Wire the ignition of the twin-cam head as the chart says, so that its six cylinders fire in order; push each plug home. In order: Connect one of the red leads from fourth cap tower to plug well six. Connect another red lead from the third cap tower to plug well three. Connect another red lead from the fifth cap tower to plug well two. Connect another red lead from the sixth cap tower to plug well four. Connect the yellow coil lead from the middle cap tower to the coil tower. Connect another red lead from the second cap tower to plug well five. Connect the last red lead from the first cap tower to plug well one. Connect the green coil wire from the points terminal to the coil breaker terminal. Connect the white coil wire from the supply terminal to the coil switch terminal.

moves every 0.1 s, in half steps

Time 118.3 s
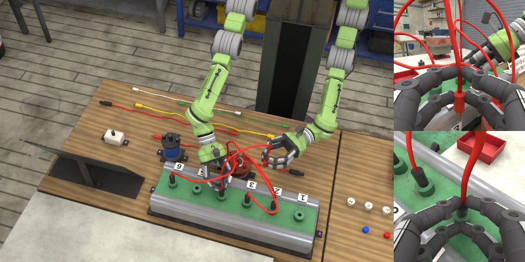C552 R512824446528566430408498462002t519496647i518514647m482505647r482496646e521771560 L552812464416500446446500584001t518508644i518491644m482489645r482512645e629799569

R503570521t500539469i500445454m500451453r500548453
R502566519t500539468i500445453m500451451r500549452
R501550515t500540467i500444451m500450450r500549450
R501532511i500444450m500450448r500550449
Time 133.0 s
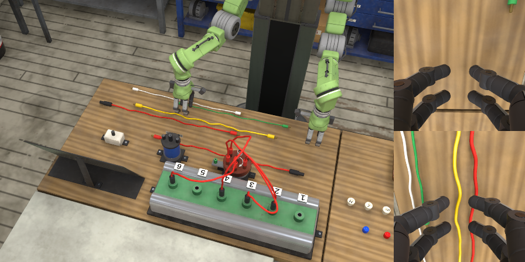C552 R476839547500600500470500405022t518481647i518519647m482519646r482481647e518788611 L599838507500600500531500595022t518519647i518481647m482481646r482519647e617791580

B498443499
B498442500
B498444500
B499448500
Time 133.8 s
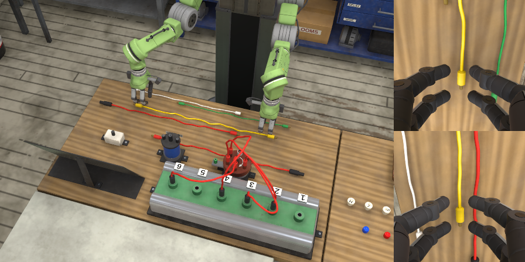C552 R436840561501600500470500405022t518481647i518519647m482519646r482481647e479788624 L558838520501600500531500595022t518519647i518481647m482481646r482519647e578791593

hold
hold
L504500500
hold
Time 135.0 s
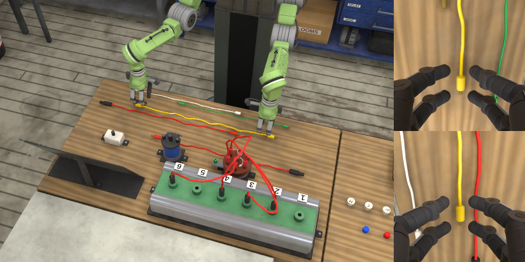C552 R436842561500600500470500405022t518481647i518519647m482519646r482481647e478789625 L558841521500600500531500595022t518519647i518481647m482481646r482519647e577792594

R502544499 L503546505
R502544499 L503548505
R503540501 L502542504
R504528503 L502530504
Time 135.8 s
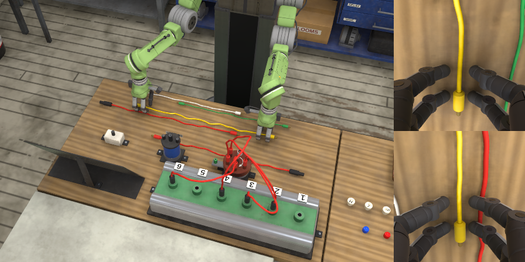C552 R436852561500600500470500405022t518481647i518519646m482519646r482480646e478792625 L558852521500600500531500595022t518519647i518481647m482481646r482519646e578795596

Rt500503500i500498500m500498500r500503500 Lt500497500i500503500m500502500r500497500
Rt500505500i500495500m500496500r500505500 Lt500495500i500505500m500505500r500495500
hold
Rt500505500i500495500m500496500r500505500 Lt500495500i500505500m500505500r500495500
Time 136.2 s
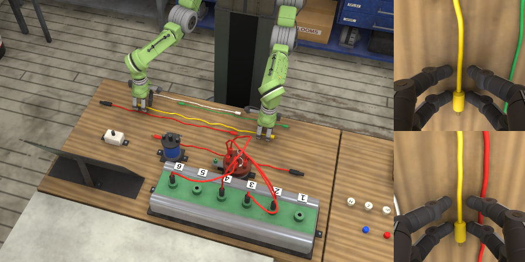C552 R436852561500600500470500405015t518484647i518515646m482516646r482484646e478792625 L559852521500600500531500595015t518516647i518485647m482485646r482515646e578795596

Rt500505500i500495500m500496500r500505500 Lt500495500i500505500m500505500r500495500
Rt500505500i500495500m500496500 Lt500495500i500505500m500502500r500495500
Rt500508497i500489496m500489496r500511496 Lt500484492i500523488m500524488r500476488
Rt500523486i500467479m500466479r500535479 Lt500470480i500541469m500543469r500456469
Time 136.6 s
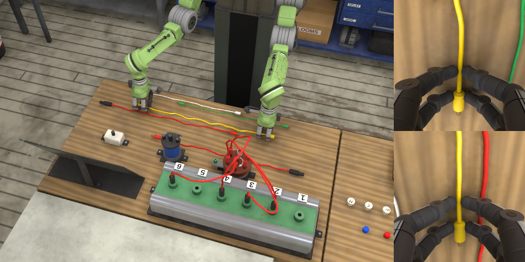C552 R436853561500600500470500405003t518490646i518509646m482513646r482487646e478792625 L559853521500600500531500595003t519510646i518491645m482487646r482513646e578795596

Rt500535474i500453460m500450459r500551459 L501504502t500466476i500545462m500549461r500451461
R503496501t500531479i500458467m500455467r500545467 L501494502t500472482i500539471m500543471r500458471
R504486503t500529482i500460470m500457470r500543470 L499484503i500539472m500542472r500458472
R503472501t500529480i500459468m500456468r500544468 L496470502
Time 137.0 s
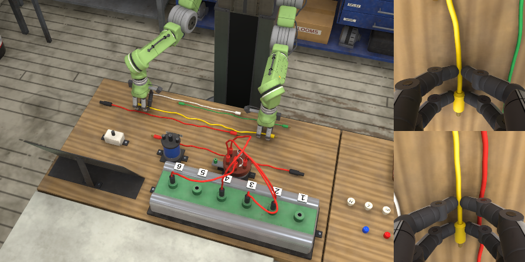C552 R436851560500600500470500405001t519491645i518509645m482512645r482488645e478792625 L558851521500600500531500595002t518509645i518491645m482488645r482512646e578795596

R505460502m500455468 L495462504m500542471r500457471
R507458501t500530481 L496460506t500472483
R505462502i500458468 L497462504m500541472r500458472
R503478501t500530480m500455467 L498478501t500473483i500538473
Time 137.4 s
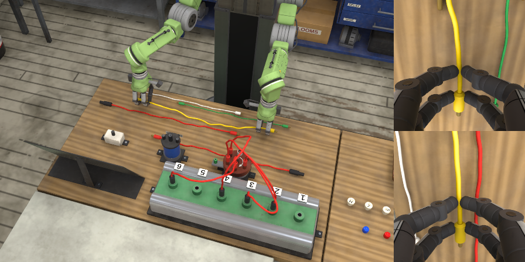C552 R437843560500600499470499405001t519492645i518509645m482512645r482488645e478789625 L557843522500600499531501595002t518509645i518491645m482488645r482512646e577792596

L500492500t500473484m500541473
Rt500529481i500459468m500456468 Li500537474m500540473r500459473
hold
R501498502i500459469 Lt500474484
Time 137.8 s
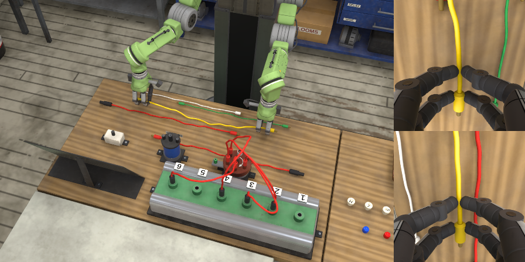C552 R437843560500600500470500405001t519492645i518509645m482512645r482488645e478789625 L557843522500600500531500595002t519509645i518491645m482488646r482512646e577792595

R501496502 Li500537475m500539474r500460474
R503490501 L501494502i500536475
R503482501499500498500 L501488502t500474485m500539475
R506472495496502495500 L499478498499498503500
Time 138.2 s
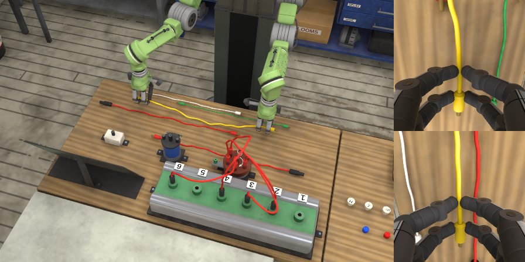C552 R437840560501600499470500405001t519492645i518509645m482512645r482488645e478788625 L557841522500600500531500595002t519509645i518491645m482488646r482512646e577791595

R509466491492506493500 L495470494499496507500
R515460484487508486500 L490464485499494512500
R519458480484510481500 L489464477498490519500t500475485i500536476r500461475
R525460473480512476500 L486468471495486527500
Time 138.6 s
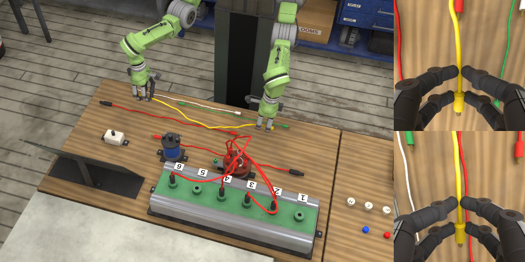C552 R441832555512599489463494407001t519492645i518509645m482512645r482488645e477785625 L555834517489599498525505597002t519509645i518491645m482488646r482512646e577789593

R527464469476514474500 L487472468493484532500i500535476
R529466468475516474500 L496474469492482535500
R528470467475516474500 L507476468492482535500m500538476
R529474462474516473500 L519480471492482535500
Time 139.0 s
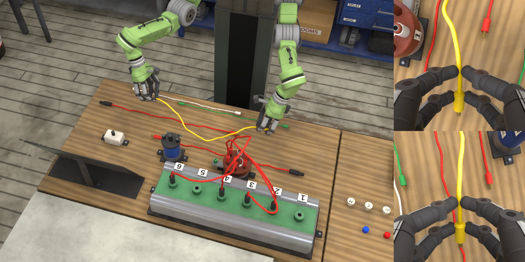C552 R448825547528591469451486414001t519492645i518509645m482512645r482488645e477783626 L554828510465593490509514599002t519509645i518491645m482488646r482512646e580788591

R529480462476514472500e499500503 L528480471492482535500e517512499
R528484460476514474500 L532480474491482533500
R528484456475516474500 L534480473491482533500
R528484456474516473500 L535478472492482535500
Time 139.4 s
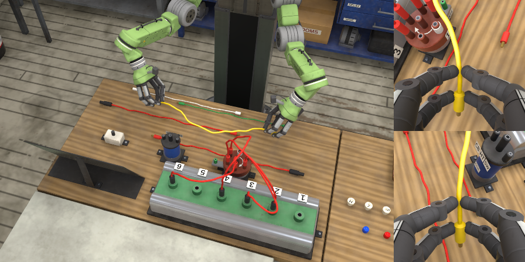C552 R454821537540577450438483424001t519492645i518509645m482512645r482488645e478784627 L560824503445581478492520598002t519509645i518491645m482488646r482512646e583790591

R528488456474514473500 L534480473492482535500
R528488456475516474500 L522482476493482532500
R528488456475516474500 L508484479493482532500
R529486458475516474500 L491484482492482535500
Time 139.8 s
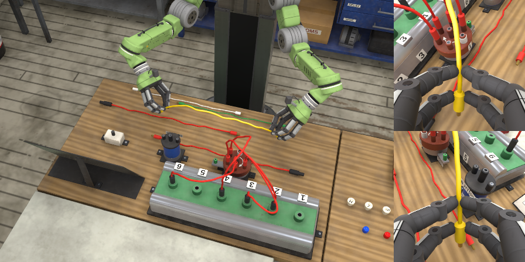C552 R460818528546560435428483433001t519492645i518509645m482512645r482488645e479787629 L564820498432566468476521595002t519509645i518491645m482488646r482512646e586791592

R528486456475514474500 L477484484492482535500
R529486458474514473500 L465486488491482533500
R525486459474516473500 L458488491491482533500
R519482465475516474500e509526509 L456490492492482535500e492508521
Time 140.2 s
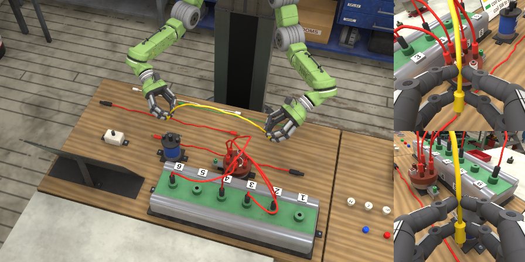C552 R466814517548535419417488446001t519492645i518509645m482512645r482489645e481790630 L555816494423543454457517588002t519509645i518491645m482488646r482512646e585794597

R510474469475516474500 L455486490492482535500
R500466476475516474500 L455488490492482535500
R490462485475514476500 L454488491492482535500
R487464491479512479500 L455488490492482535500
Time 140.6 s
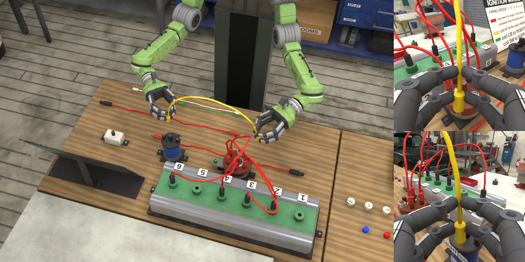C552 R465807511543511410410495457001t519492645i518509645m482512645r482489645e482794631 L546813491421520442442509581002t519509645i518491645m482488646r482512646e582796603

R485468496482510482500 L455488488493482532500
R488476499487508486500 L454494482493484528500
R493482499492506493500 L454500478495488522500
R497490499 L456508472496492515500
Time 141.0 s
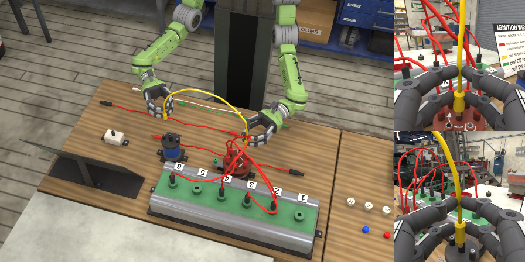C552 R463802511538501408408500462001t519492645i518509645m482512645r482489645e482795632 L536812486426503433433500574002t519509645i518491645m482488646r482512646e581799605

R498496501499500498500 L459512471497496508500
L468512475
L479506483
L490500494
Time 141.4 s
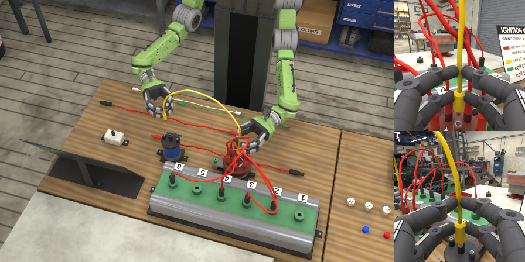C552 R463802510539500408408500461001t519492645i518509645m482512645r482489645e482795632 L530814481426501432432499574002t519509645i518491645m482488646r482512646e581800599

hold
hold
hold
hold
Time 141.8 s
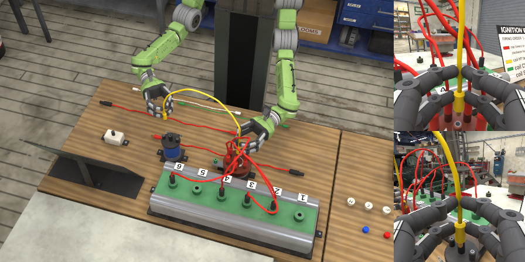C552 R463802511539500408408500461001t519492645i518509645m482512645r482489645e482795632 L530814481426501432432499574002t519509645i518491645m482488646r482512646e581800599

L500506500
L500512500497500499500
L499512503
L501510502
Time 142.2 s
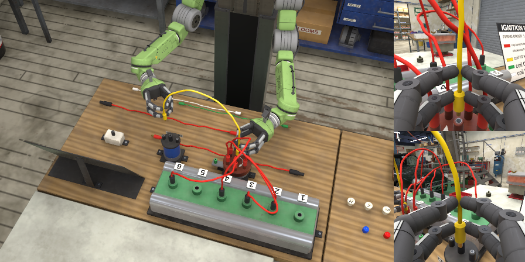C552 R463802511539500408408500461001t519492645i518509645m482512645r482489645e482795632 L529816480426501432432500574002t519509645i518491645m482488646r482512646e580800598

L501512502
L501512502
L499508503
L501508502
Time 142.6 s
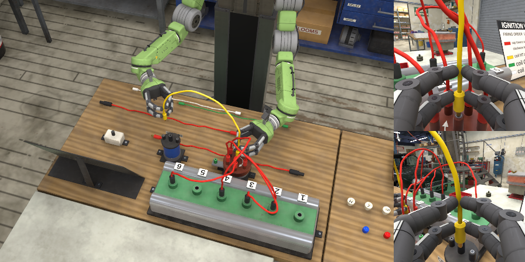C552 R463802511539500408408500461001t519492645i518509645m482512645r482489645e482795632 L529819480426501432432500574002t519509645i518491645m482488646r482512646e580801598

L501508502
L501508502
L501510502
L501504502
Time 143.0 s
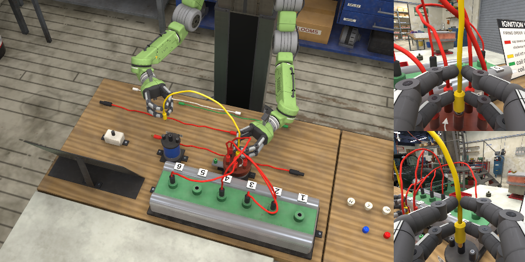C552 R463802511539500408408500461001t519492645i518509645m482512645r482489645e482795632 L529821480426501432432500574002t519509645i518491645m482488646r482512646e580801597

L501502502
hold
L501502502t500471481i500541470m500544469r500456469
L502510504t500461469i500551450m500553449r500446449
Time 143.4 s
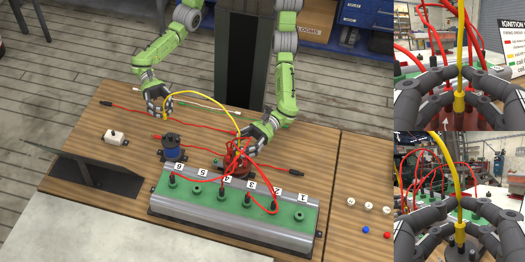C552 R463802511539500408408500461001t519492645i518509645m482512645r482489645e482795632 L529821480426501432432500574001t519509645i518491645m482489646r482512646e580801597

L503520505t500460467i500551447m500554446r500445446
L503528507m500554446
L503534507i500552447r500445446
L502540510
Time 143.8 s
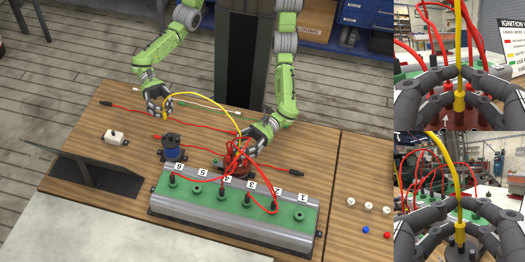C552 R463801511539500408408500461001t519492645i518509645m482512645r482489645e482795632 L530823481426499432432501574001t519508645i518491645m482489645r482512646e580801596

L503546512
L503546512
hold
R502502495 L502538508
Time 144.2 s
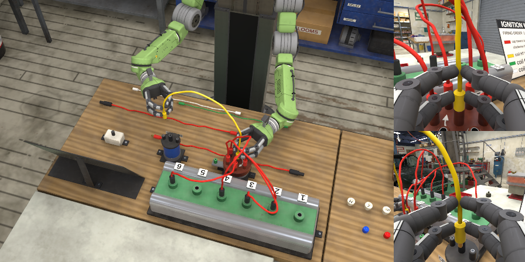C552 R463801511539500408408500461001t519492645i518509645m482512645r482489645e482795632 L530823481426497432432502574001t519508645i518491645m482489645r482512646e580802596

L501528506
L502520504
L502514504
Rr500544469 L502514504
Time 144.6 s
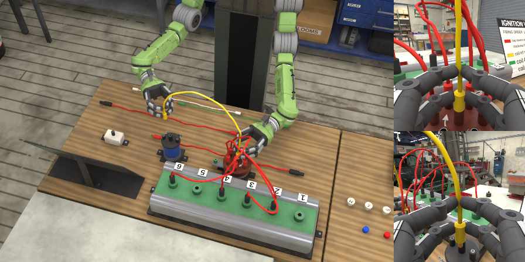C552 R463802511539500408408500461001t519492645i518509645m482512645r482489645e482795632 L530822481426499432432501574001t519508645i518491645m482489645r482512646e580801596

hold
hold
R506504488m500456469 L502510504t500464471i500549454m500551453r500447452
R512508474r500543469 L502508504t500479487i500532479m500534478r500464477
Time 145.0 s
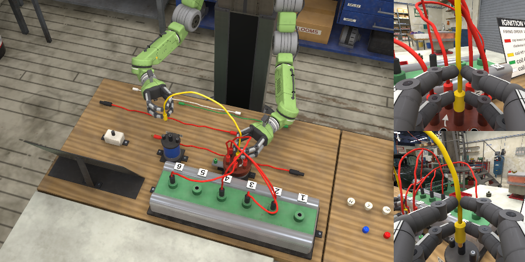C552 R463802509539500408408500461001t519492645i518509645m482512645r482489645e482795631 L530822481426500432432501574001t519509645i518491645m482489645r482512646e580801597

R517510465t500529482i500460470 L502504504t500502499i500502498m500505497r500494497
R518510463499500503500t500528482 Lt500510502i500490502m500492501r500506501
R516512468m500457470 L502502504t500511502i500487502m500492501r500507501
R512508474r500542470 Lt500510502i500487502m500492501r500507500
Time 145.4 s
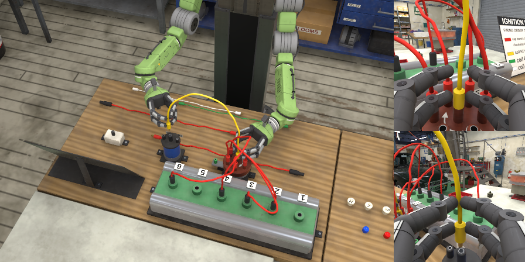C552 R467805501539500408408499461001t519492645i518509645m482513645r482489645e480795627 L530823481426501432432500574020t519519646i518483646m482484646r482516646e580801597

R507502488 Lt500503501i500495501m500494501r500507501
R504502498 L502496504m500494501
R501500502 L507494510t500498500r500506501
L518492518i500501500
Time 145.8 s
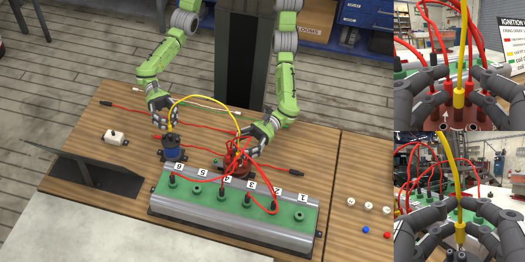C552 R467805500539500408408499461001t519492645i518509645m482513645r482489645e480795626 L531822482426501432432500574023t519519647i518480647m482479647r482521647e581801598

L533488533m500500501r500502501
L546486545m500502500r500498500
L552490549m500503500r500497500
L546500547r500497500
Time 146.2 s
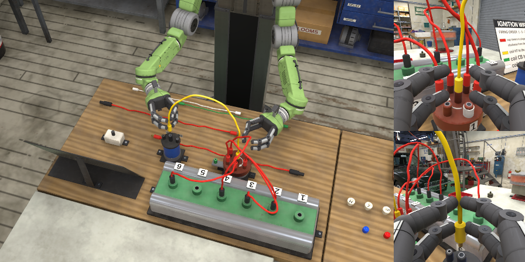C552 R467805500539500408408499461001t519492645i518509645m482513645r482489645e480795625 L539820490426501432432500574022t519519647i518480647m482480647r482521647e581801607

L531518532
L513534514
L501538497
L493530490
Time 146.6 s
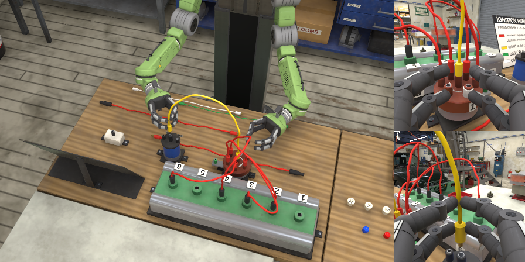C552 R467805500539500408408499461001t519492645i518509645m482513645r482489645e480795625 L543827493426501432432500574022t519519647i518480647m482481647r482520647e581802609

L493516494
hold
hold
L501498502
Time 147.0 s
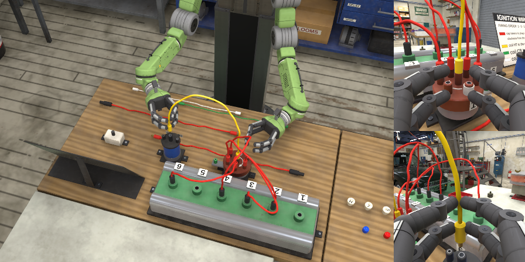C552 R467805500539500408408499461001t519492645i518509645m482513645r482489645e480795626 L542828493426501432432500574022t519519647i518480647m482481647r482519647e581802608

hold
hold
hold
R499500503 L500500500
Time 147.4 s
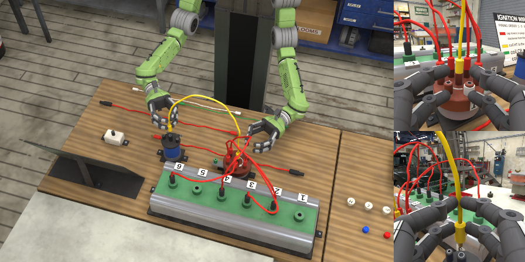C552 R467805500539500408408499461001t519492645i518509645m482513645r482489645e480795625 L542828492426501432432500574022t519519647i518480647m482481647r482519647e581802607

hold
hold
hold
R501502502501500502500
R500508500500500504500
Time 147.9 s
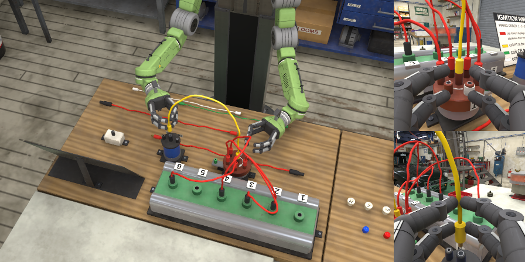C552 R467806500539501408408499461001t519492645i518509645m482513645r482489645e480795625 L542828492426501432432500574022t519519647i518480647m482481647r482519647e581802607

R499510503
R499510503
R501510502
R501510502
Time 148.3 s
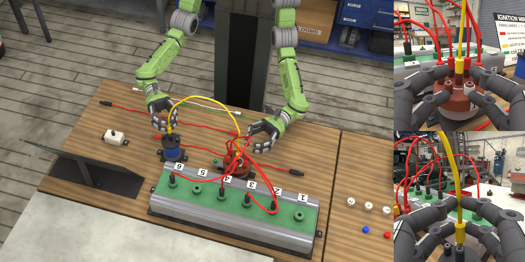C552 R467808500539501408408498461001t519491645i518509645m482513645r482489645e479796625 L542829492426501432432500574022t519519647i518480647m482481647r482519647e581802607

R501510502
R501508502
R501508502
R501510502
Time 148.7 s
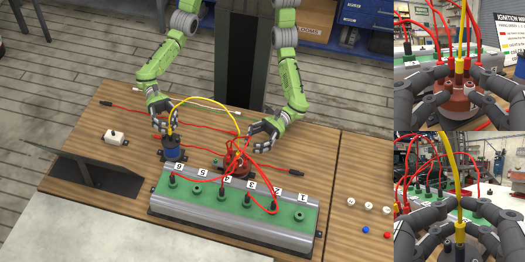C552 R467810500539501408408497461001t519492645i518509645m482512645r482488645e479796625 L542828492426501432432500574022t519519647i518480647m482481647r482519647e581802607

hold
hold
R499504503
hold
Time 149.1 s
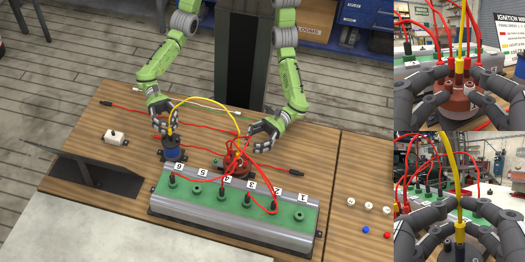C552 R467811500539501408408497461001t519492645i518509645m482512645r482488645e479796625 L542828492426501432432500574022t519519647i518480647m482481647r482519647e581802607

R499506503t500533477i500455463m500452462r500547462
R500514504t500538469i500450450m500446449r500553449
R501522506t500539468i500449448m500446447r500554447
R502528508
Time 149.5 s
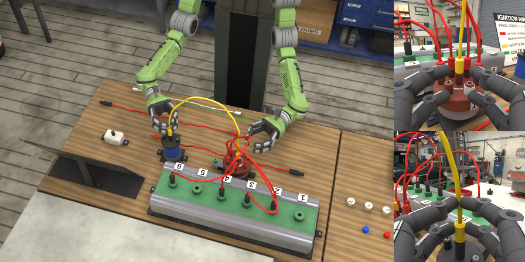C552 R467812500539500408408497461000t519492644i518508645m482512645r482489645e479797624 L542828492426501432432500574022t519519647i518480647m482481647r482519647e581802607

R502534508i500449448m500446447
R501542511
R501546511
R502546513
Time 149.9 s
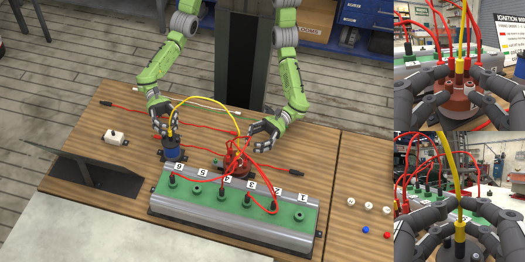C552 R467813500538498408408496462000t519492644i518508645m482512645r482489645e479797624 L543828493426500432432500574022t519519647i518480647m482481647r482519647e581802607

R502544513
R500536509
R499528507
R501520506
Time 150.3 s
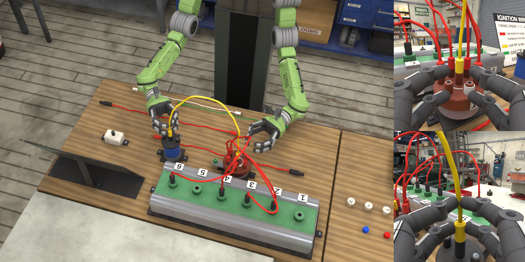C552 R467813500539499408408496462000t519492644i518508645m482512645r482489645e479797624 L543828493426501432432500574022t519519647i518480647m482481647r482519647e581802607

R500512504
hold
R499512507
hold
hold
